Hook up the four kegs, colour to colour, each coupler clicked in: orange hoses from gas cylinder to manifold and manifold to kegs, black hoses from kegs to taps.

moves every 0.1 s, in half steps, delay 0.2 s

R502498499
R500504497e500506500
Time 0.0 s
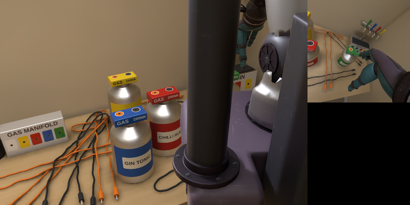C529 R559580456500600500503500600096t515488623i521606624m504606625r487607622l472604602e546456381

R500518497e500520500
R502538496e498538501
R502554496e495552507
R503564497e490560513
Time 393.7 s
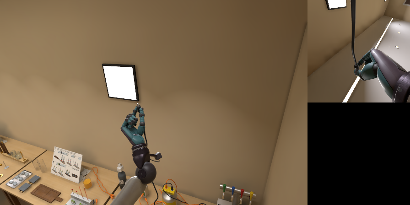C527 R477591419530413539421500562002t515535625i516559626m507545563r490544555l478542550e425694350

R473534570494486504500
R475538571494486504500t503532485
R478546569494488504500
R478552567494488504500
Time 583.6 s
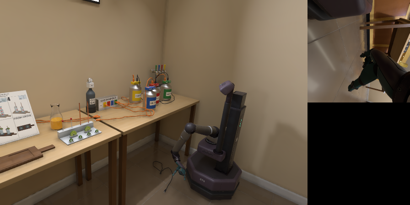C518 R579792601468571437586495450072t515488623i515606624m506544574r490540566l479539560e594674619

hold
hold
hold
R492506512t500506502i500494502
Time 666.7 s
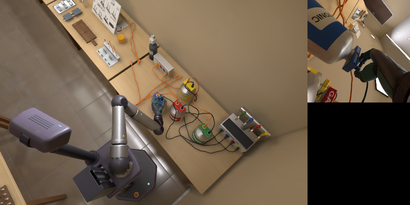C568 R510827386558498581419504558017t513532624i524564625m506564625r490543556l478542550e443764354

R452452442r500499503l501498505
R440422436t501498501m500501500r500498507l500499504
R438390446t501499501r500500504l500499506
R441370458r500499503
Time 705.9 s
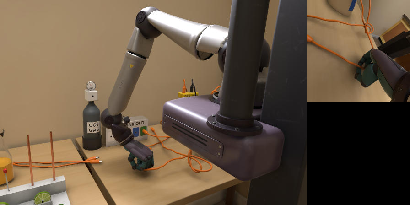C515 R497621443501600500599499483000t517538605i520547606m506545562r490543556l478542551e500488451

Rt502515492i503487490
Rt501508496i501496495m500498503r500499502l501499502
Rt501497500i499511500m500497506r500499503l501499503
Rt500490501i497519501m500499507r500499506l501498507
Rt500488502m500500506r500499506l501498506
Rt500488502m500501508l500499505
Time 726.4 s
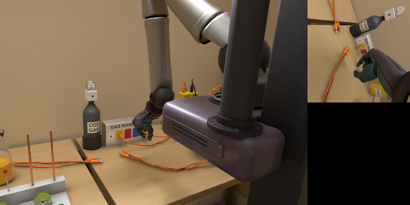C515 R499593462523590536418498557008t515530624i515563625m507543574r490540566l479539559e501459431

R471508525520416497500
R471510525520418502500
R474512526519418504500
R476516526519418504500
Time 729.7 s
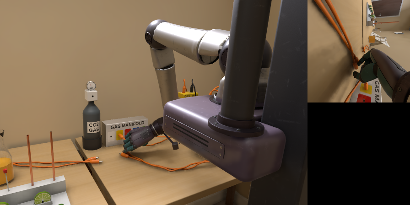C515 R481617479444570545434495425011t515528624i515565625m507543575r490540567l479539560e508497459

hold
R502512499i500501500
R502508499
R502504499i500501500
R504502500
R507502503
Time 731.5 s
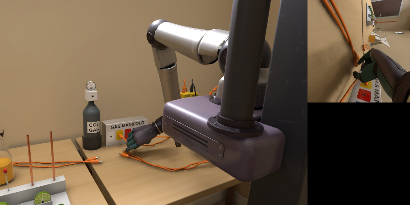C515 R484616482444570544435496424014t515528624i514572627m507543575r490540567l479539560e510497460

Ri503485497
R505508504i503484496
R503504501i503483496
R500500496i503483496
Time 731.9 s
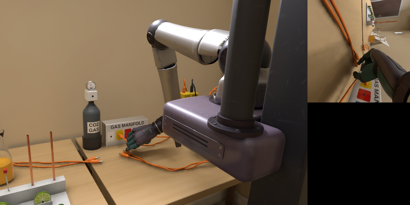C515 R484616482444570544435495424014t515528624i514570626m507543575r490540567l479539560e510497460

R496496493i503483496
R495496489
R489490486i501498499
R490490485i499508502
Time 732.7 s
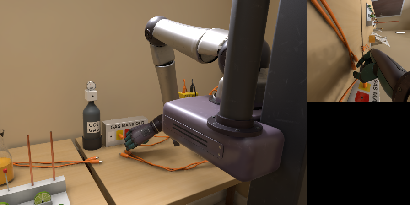C515 R482615480445571545434497425009t515528624i516561624m507543574r490540567l479539560e508494458

hold
Ri500501500
R502500499
hold
R498506501
R494510501
R494514501
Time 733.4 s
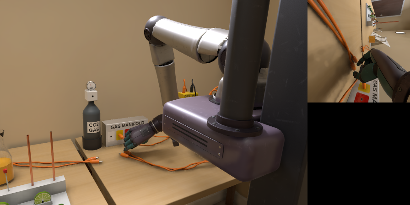C515 R481615480445571545434497425011t515528624i515565626m507543575r490540567l479539560e507494458

R497514502
R501512502
R504510502
R506506501
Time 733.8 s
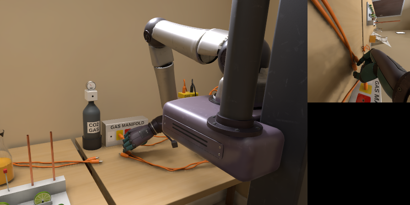C515 R480617480445571545434497425011t515528624i515565626m507543575r490540567l479539560e507496458

R508506502
R509506504
R512506504
R509506504
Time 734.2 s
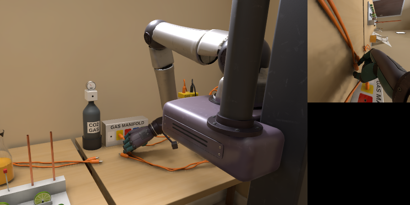C515 R481618480445571545434497425011t515528624i515565626m507543575r490540567l479539560e508497458

R508506502
R506504501
hold
hold
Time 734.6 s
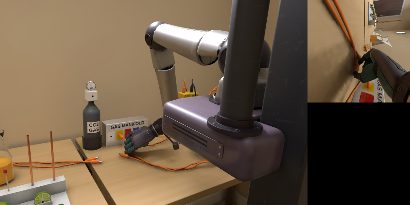C515 R482619481445571545434497425010t514529624i515565626m507543575r490540567l479539560e508498459

hold
Rt501504501i500494500
hold
Ri501493500
Rt502507499i501492499
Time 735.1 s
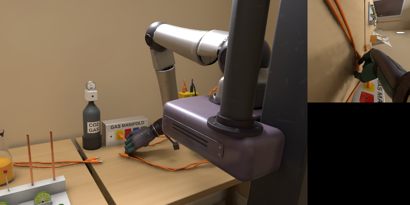C515 R482619481445571545434497425009t514530624i515565626m507543575r490540567l479539560e508498459

Rt502508499i501492499
Rt502506498i501493498
Rt503516495i503482494m500500498r500500498l500501498
Rt504526489i505472487m500500497r500500497l501500497
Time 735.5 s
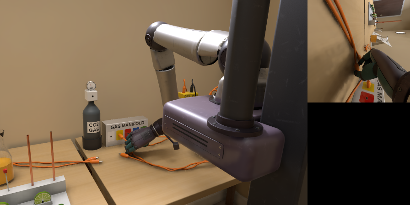C515 R482619481445571545434497425003t514534625i515561627m507543575r490540567l479539560e508498459

Rt504530486i506468484
Rt504529487m500500497r500500497l501500497
Rm500500497r500500497
Rm500500497r500500497l500500497
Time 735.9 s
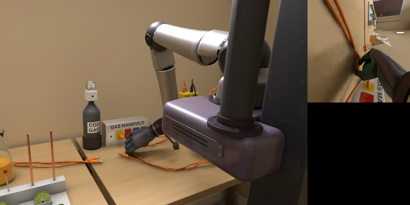C515 R482619481445570545434497425001t514536624i516560626m507543572r490540564l479539558e508498459

Rm500500497r500500497l500500498
hold
R506502499t506529487m500500497r500501497l500501498
R510492494
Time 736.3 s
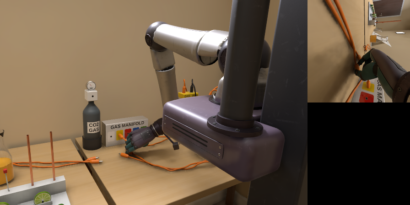C515 R482619481445570545434497425001t513536624i516560626m507544568r490540560l479539554e508498459

R519478488m500500497l500501498
R523454484499506498500m500500497r499501498
R525430484499512498500t505523491i503475489l500501499
R523416502500524496500t505515495i502483494m500501498l500501499e501414476
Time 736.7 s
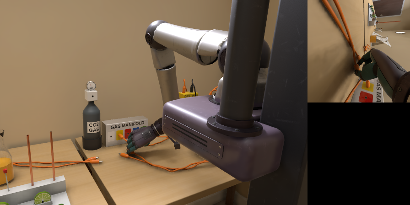C515 R484618480446571545434497425001t513536624i517560626m507544565r491541558l479540552e509497459

R517412527499536494500t505514495i501484494r500501499e503408470
R504432559497542492500t505514496r500502499l500501499
R490460582497542492500
R481498583499532494500
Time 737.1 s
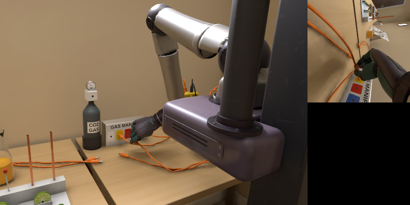C515 R487605482454572552424498435003t514535624i517560626m507545563r490542556l478541551e509485456

R478526570500522496500
R484540546t503519493i502482493
R491540527t504522492i503480492
R496528512t504525490i504477491
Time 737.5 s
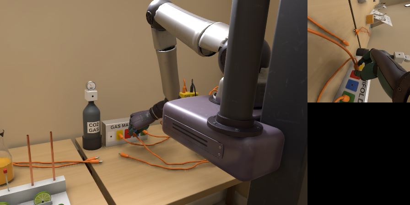C515 R485605495466575557414501449003t515534625i516559626m507545563r490543556l478542551e509481454

Rt503518494i503483494
Rt502516495i502485495
hold
R502500499
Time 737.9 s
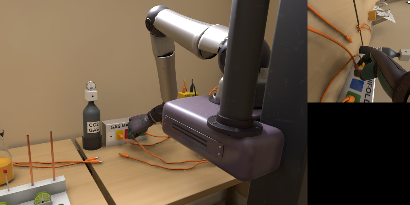C515 R484609497467575558413501450003t515534625i516559626m507545563r490543556l478542551e508486456

hold
hold
hold
hold
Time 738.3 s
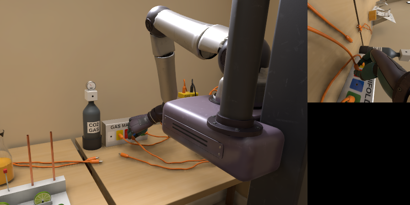C515 R484609497467574558413501450003t514534625i516559626m507545563r490543556l478542551e508486456

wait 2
R499498503500498500500
R497496507500494500500
R494494509501492502500
R494494509
R492494510501494502500
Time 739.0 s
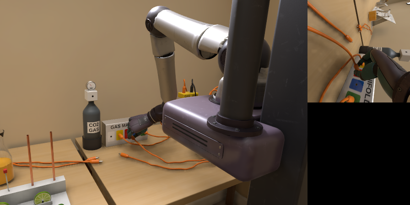C515 R483609498466574558414501448003t514534625i516559626m507545563r490543556l478542551e508486456

R493496511
R493496511
R494498513
R496498512
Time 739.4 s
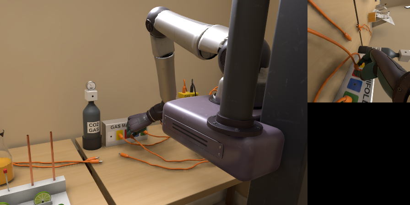C515 R481609500464574557416501446003t514534625i516559626m507545563r490543556l478542551e509487457

R496498512
R496498512
R495496515
R495496515t502518494i503483494
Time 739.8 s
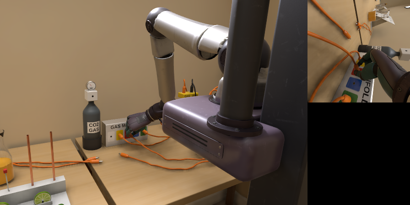C515 R480609502464574557416501446003t514534625i516559626m507545563r490543556l478542551e509487457

R494496518t502521492i503480492
R494496518t502524490i504477490
R493496519t503527489i505474489
R492496521t503529487i506471486
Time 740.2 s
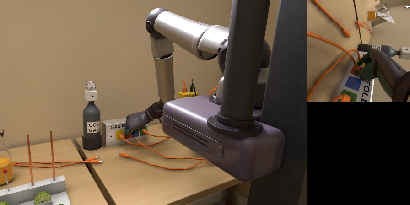C515 R480608503464574556416501445002t515535625i515559626m507545563r490543556l478542551e509488457

R491496520t503531485i504468484
hold
Rt503531486
hold
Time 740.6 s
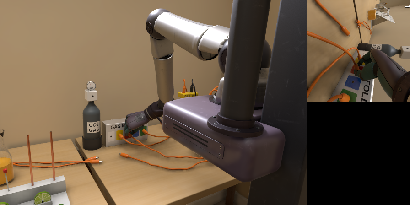C515 R479609505464575556416501445002t516535624i516559626m507545563r490543556l478542551e509488457

hold
R499496510t501522491i504477490
R500496507t500507498i501493498
R502496503t500499500i500501500
R503494501t500497500i500503500
R506496494t499494500i500504500m500500501
R508494490t498492500i500504499m500500502r500499502l500499501
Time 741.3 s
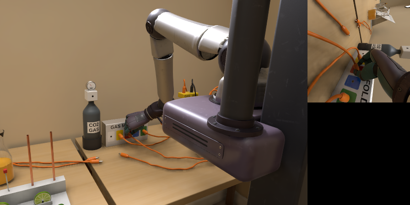C515 R479608505464574556416501445004t517535624i516562626m507545563r490543556l478542550e509488457

R514476477t498493500m500499507r500498506l501498505
R521454466t499497500i499501499m500499505r500498505l501497505
R529426444500496500500t500501500m500498505r500497505l501498506
R532410426497488499500m500498504r500498503
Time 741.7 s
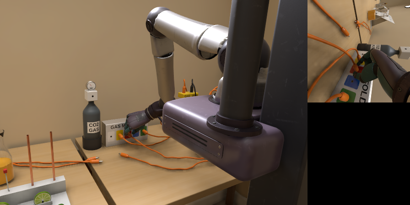C515 R480607503464574557416501446013t515527624i516566625m507544567r490541559l478540553e509487457

R524418403497472499500r500499503l500500503
R511442389494454499500m499500502
R495488386492440498500m499501502l500500502
R482530396492436498500r500501501
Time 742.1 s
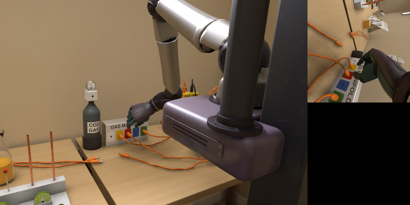C515 R484594491459574553421501439010t515528624i515566625m507542571r490539564l479539558e510474452

R479568421492444498500r500501501
R482590448494458499500m500501501r500501501
R488588472m500501501r500500501
R494572487r500500501
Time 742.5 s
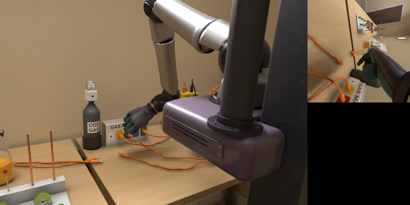C515 R481598474446577535445499417011t515528624i515566625m506542573r490540565l478539560e507475450

R499544494500496500500m500501501
R501522497
hold
hold
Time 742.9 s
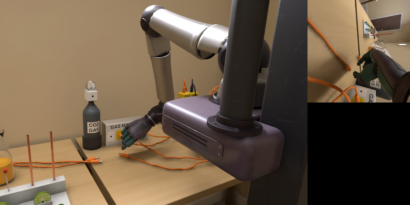C515 R479610472444577530451498413011t515528624i515566625m506543574r490540566l478539560e504486453

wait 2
R500506500
R497514502497500499500
R493522504
R492526505
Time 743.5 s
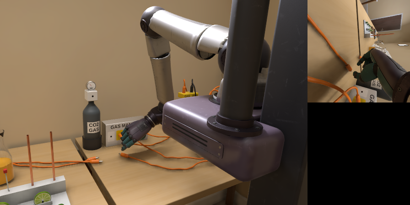C515 R479610472444577530451498413011t515528624i515566625m506543574r490540566l478539560e504487454

R493528504
R497530502
R500528500
R502524499
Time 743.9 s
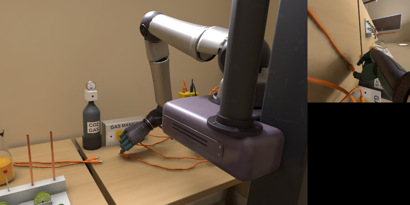C515 R478615473444578529451497413011t515528624i515566625m506543574r490540566l478539560e504493455

R502518499
R502512499
R502508499
hold
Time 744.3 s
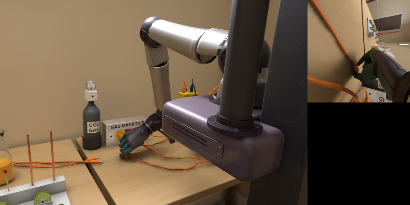C515 R477619473444578529451497413011t515528624i515566625m506543574r490540566l478539560e504495456

hold
Rt502500500
Rt503506499i501494499m500500499r500500499l501500499
Rt503512497i502489497m500500497r500500497l501500497
Rt504520494i503481494
R502500499t505525490i505475490m500500497r500500497
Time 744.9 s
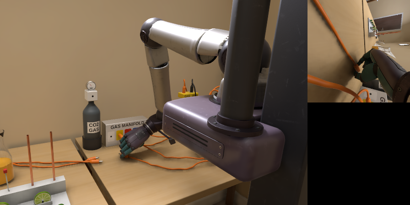C515 R478619473444578529451497413010t513529624i515566625m506543574r490540566l479539560e504496456

Ri505476490m500500497r500500497l501500497
Rt503521491i502476490m500500497
Rt504521491i494479491m500500497r500500497
Rm500500497r500500497l500500498
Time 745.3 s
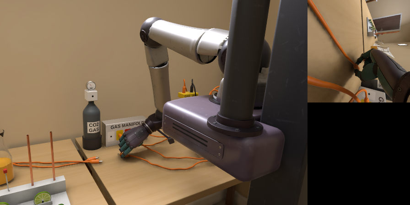C515 R476618473443577529451496413000t514537622i525559624m506543570r490540562l479539556e504495456

Ri501478490m500500497l500500498
Rt506515494i503483493m500500497r500501497l500501498
Rt505517493i504481492m500500497
Rt504520492i504479491m500501498l500501499
